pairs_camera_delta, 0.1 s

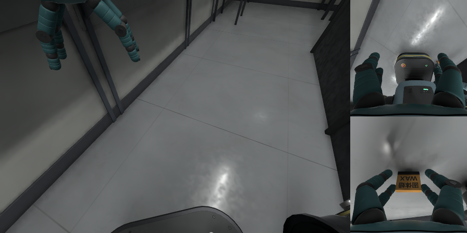R 372 506 546, -7 32 94, -99 13 -12, 64, tips 18 -40 131, 19 41 131, -19 34 131, -19 -36 131. L -141 -114 276, 0 66 75, 98 -15 13, 112, tips 19 66 131, 19 -66 131, -19 -66 131, -19 66 131. Base. Head -11 49. Camera 791, 0 -66 -75

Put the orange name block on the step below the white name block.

R: position x=+0 y=-1 z=-1 grip=-1 thumb thumb_x=+0 thumb_y=+0 thumb_z=+0 index index_x=+0 index_y=+0 index_z=+0 middle middle_x=+0 middle_y=-14 middle_z=-2 ring ring_x=+0 ring_y=+15 ring_z=-2 | L: position x=+0 y=+0 z=-1 rotation rx=+0.0 ry=+0.1 rz=-0.1 | base forward=+0 left=+0 turn_left=+0.0 | head pan=+0.0 tilt=-0.1
